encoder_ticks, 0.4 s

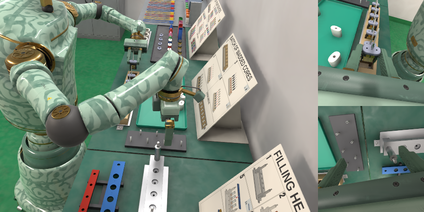R joints 105 63 -79 101 139 -128 84, 508 -355 148, 0 0 -100, 0 -100 0, 110. L joints 69 72 -69 117 -58 65 -97, 409 165 104, -13 -90 -42, -99 14 0, 35. Torso joints 227. Base. Camera 411 -941 678, 10 79 -60, 100 -8 5
3239,2763,1149,3194,3625,594,3003,110,2838,2865,1263,3377,1388,2789,948,35,227,0,0,2048

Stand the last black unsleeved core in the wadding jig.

3239,2763,1149,3194,3625,594,3003,110,2805,2850,1251,3356,1376,2778,900,28,227,0,0,2048
